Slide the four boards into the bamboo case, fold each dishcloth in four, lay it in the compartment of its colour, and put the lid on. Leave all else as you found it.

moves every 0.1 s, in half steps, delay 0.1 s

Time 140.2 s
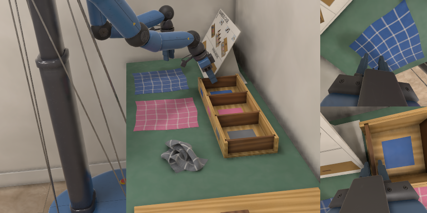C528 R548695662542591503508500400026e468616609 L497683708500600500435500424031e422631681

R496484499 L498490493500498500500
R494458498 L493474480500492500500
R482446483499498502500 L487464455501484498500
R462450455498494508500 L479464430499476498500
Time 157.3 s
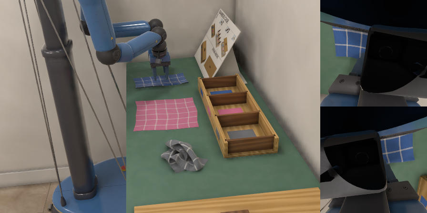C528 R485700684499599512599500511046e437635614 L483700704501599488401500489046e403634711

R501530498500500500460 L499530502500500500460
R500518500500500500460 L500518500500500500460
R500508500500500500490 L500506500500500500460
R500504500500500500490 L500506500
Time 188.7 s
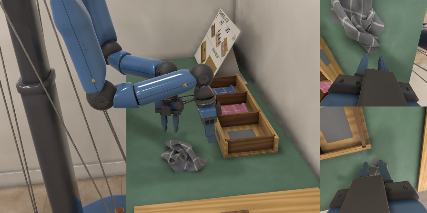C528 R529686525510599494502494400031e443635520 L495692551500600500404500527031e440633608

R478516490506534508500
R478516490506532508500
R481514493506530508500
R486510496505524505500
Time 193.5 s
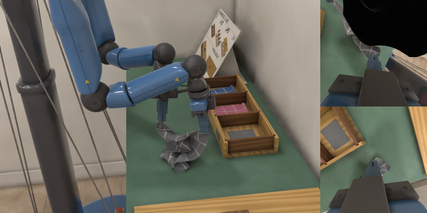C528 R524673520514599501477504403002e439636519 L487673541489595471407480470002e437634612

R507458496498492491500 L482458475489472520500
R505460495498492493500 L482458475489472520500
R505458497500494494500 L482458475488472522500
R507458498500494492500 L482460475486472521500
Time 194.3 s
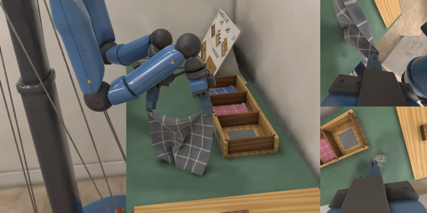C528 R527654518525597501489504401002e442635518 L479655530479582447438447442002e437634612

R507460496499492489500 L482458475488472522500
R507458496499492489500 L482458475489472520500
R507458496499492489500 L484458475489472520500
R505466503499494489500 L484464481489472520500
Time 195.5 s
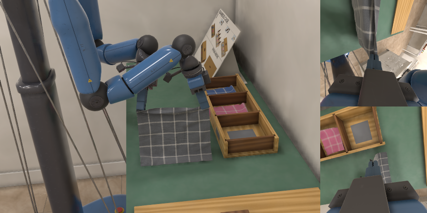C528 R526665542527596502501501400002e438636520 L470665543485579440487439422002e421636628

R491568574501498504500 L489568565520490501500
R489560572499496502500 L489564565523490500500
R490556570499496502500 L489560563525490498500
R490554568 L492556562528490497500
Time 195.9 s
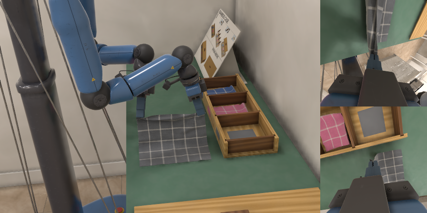C528 R524680559525597501503500400002e438636522 L468680558489587453493452412002e412635634

R490550568500498500500 L492552560530490496500
R492550570 L490550561532490496500
R492550570502496501500 L490550561532490496500
R490548570 L489550563532490496500
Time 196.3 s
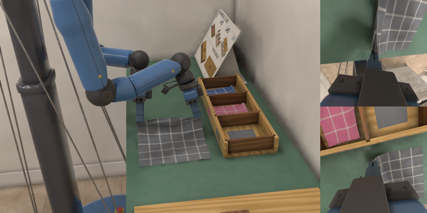C528 R522692574524597501504500400002e442635526 L466692572494596474500474404002e408634638

R490548568500498500500 L490548561530492496500
R492546562500498500500 L492544556528492495500
R494534548 L493534544522492495500
R494522531500498500534 L494522530515496498535
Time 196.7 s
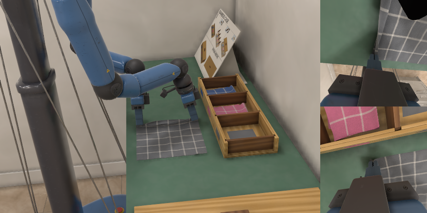C528 R520703588524597501506500400002e447633533 L464702585499600495506495400002e406633641

R496510515 L496510514509498498500
hold
L500498500
R501498498 L500498500
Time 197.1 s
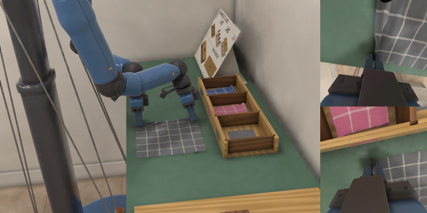C528 R519704592524597501507500400021e449632536 L463705588500600500507500400017e406633642

hold
hold
hold
hold
R495478488
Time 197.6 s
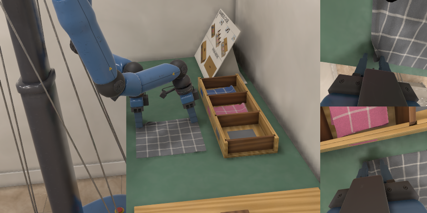C528 R519704592524597501507500400036e449633536 L463704588500600500507500400037e406633642

R488458474
R475470446501500502500
R464492418500500506500 L500496500
R461500405498500506500 L508476510
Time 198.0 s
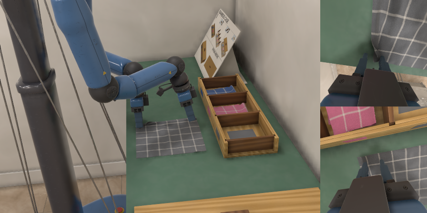C528 R515699583523597502507500400036e444634530 L463704588500600500507500400037e406633642

R461500405498500506500 L521460524
R458502406498500506500 L541472550
R460502407498500506500 L560492572
R460500409498500506500 L573500577
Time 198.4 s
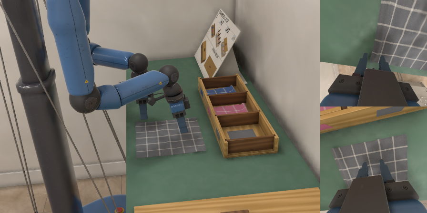C528 R506699561518598502507500400036e430636518 L470698596500600500507500400037e403633640

R458500408498500506500 L580500565
R448502416498500506500 L587500525
R434502429498500508500 L588502480
R418502464497500510500 L577502442
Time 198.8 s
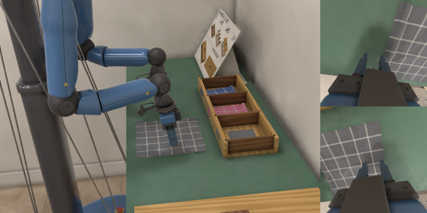C528 R495699542514599501507500400036e415635512 L488699605500600500507500400037e410635630

R407500500499500510500 L561500417
R407500531499500510500 L552498406500500500500
R414502550499500510500 L550498406
R423502556499500510500 L550500406
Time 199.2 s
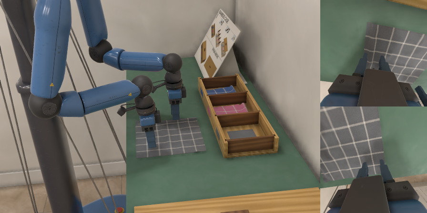C528 R475699544506600500508500400036e404631504 L502699587500600501507501400037e428636623

R432500554500502508500 L550502406
R450500541500500506500 L546500411
R466502526501500504500 L542498418
R484500514 L530498440
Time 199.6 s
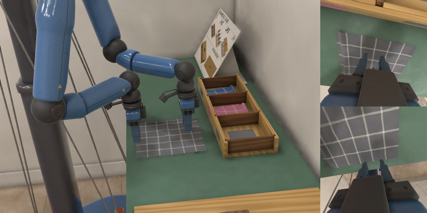C528 R462699554501600500507500400036e409630494 L512699566500600501507501400037e445632612

R495500505 L518498461
L509500482
hold
hold
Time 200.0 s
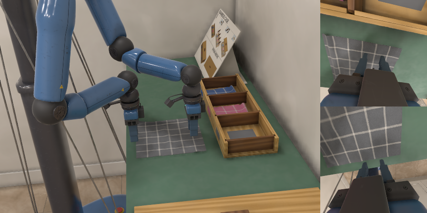C528 R461699555501600500507500400036e410630493 L516699559500600501507501400037e452629605

hold
hold
R502498501
R501498502
L500498500
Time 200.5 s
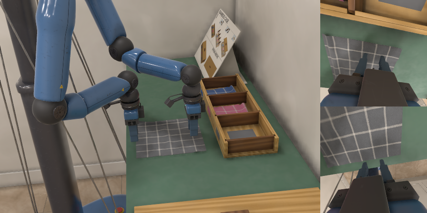C528 R461699555501600500507500400036e410630494 L516699559500600500507500400037e452629605

hold
R500500500
hold
B502502500
B508508500
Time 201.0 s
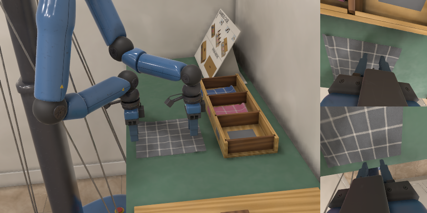C528 R461699555501600500507500400036e410630494 L516699559500600500507500400037e452629605

B514514500
R503500505499500502500 B514514500
hold
hold
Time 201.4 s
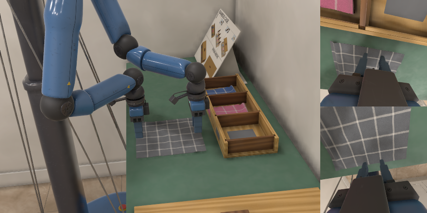C528 R466699561500600500507500400036e414630499 L521699565500600500507500400037e456629610

hold
hold
hold
hold
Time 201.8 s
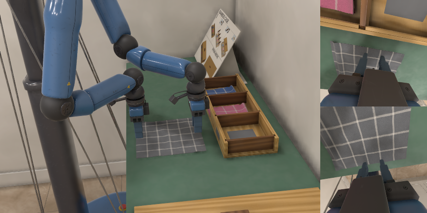C528 R465699559500600501507501400036e414630499 L520699563500600500507500400037e457629610

hold
hold
hold
hold
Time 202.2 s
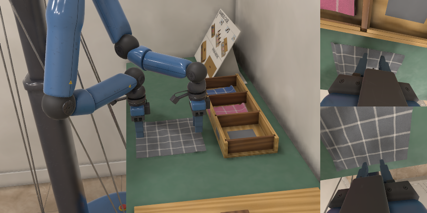C528 R466699561500600500507500400036e414630499 L521699565500600500507500400037e456629610

hold
hold
hold
hold
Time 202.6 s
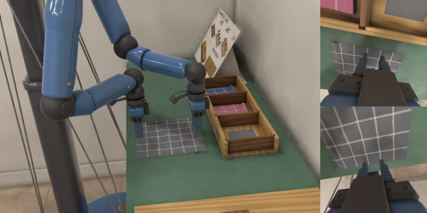C528 R465699560500600500507500400036e414630499 L520699564500600500507500400037e456629610

hold
R500512516 L496512515
R498526531 L494526530
R498534524 L496534524
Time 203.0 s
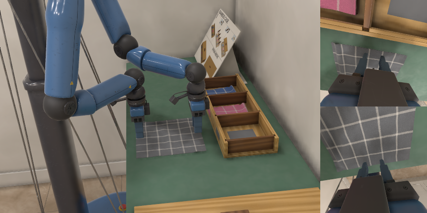C528 R465701563500600500507500400036e416631500 L520701566500600500507500400037e456629611

R501532511500500500464 L499534510500502500464
R501522502 L499522502
L500508500
R499502498
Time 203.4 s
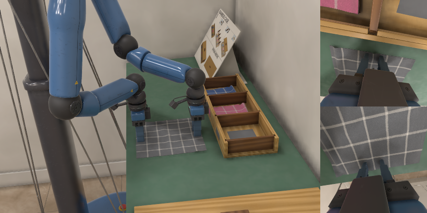C528 R466707565500600500507500400036e419632502 L520707569500600500506500400023e456629612

hold
R500502500
hold
hold
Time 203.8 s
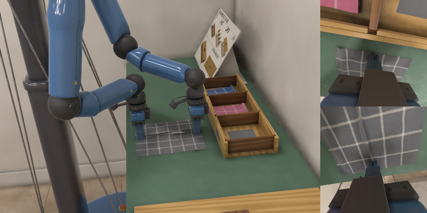C528 R465707565500600500507500400002e419632502 L520707568500600500506500400002e456629612

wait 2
R500500500 L500500500
R500484500 L500486500
R500468500 L500470500
R500468500 L498468499
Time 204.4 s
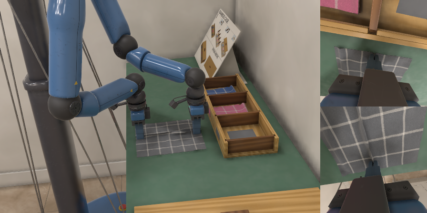C528 R465705565500600500507500400002e419632502 L520706568500600500506500400002e455630612

R498476499 L498474501
R500486500 L500484500
hold
L500500500
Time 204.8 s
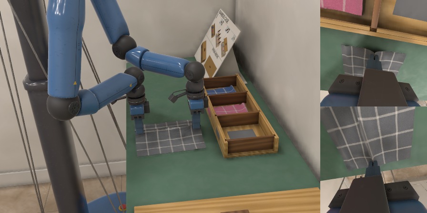C528 R465700565500600500507500400002e418632501 L520700569500600500506500400002e454630613

R500500500
L500500500
R499496498 L501496498
R500476485 L502476484
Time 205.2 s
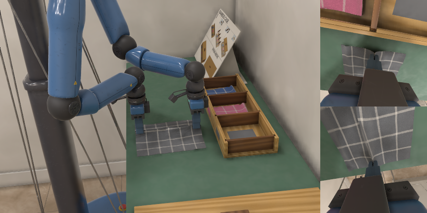C528 R465700565500600500507500400002e418632501 L520700569500600500506500400002e454630613

R502452469 L502452469
R501434457 L503432457
R501422449 L503420449
R502416445 L506416446
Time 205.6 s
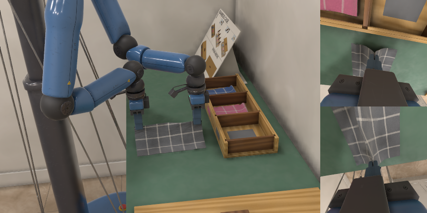C528 R466690559500600501507501400002e413630499 L520691563500600500507500400002e456629610

R503424451 L504424453
R499464487 L501462488
R497508526 L499508527
R496544553 L498548553
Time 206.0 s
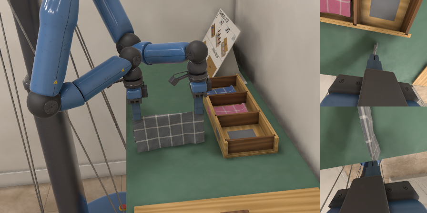C528 R466676550500600501507501400002e406628498 L521676554500600500506500400002e460626604

R497564565 L498566564498498499500
R496564563 L496566563
R496556555 L495556557
R495552550 L497550551
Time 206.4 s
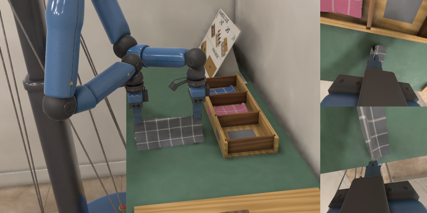C528 R465688563500600499507499400002e417631500 L521688567500600499507499400002e455630612

R496550548 L496550548
R496548547 L496548547
R496546547 L498546545
R498536539 L499538537
